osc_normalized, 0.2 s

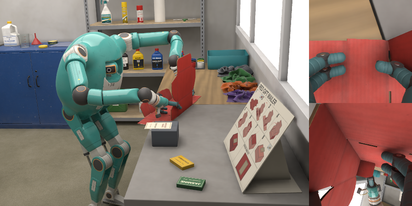R 572 -107 838, 20 82 -53, -95 3 -31, 72, tips 0 -45 145, 12 44 147, -12 45 147. L 552 162 822, 43 -7 -90, 1 -100 8, 46, tips 0 32 129, 12 -31 131, -12 -31 131. Base. Camera 1409 -1762 1463, -47 83 -30, 88 48 -4

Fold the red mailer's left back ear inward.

[0.000, 0.000, 0.000, 0.000, 0.000, 0.000, -0.23, 0.000, 0.000, 0.000, 0.000, 0.000, 0.000, 0.000, 0.000, 0.000, 0.076, -0.194, 0.011, 0.013, -0.162, 0.002, 0.27, 0.000, 0.000, 0.000, 0.000, 0.000, 0.000, 0.000, 0.000, 0.000, 0.000, 0.000, 0.000]
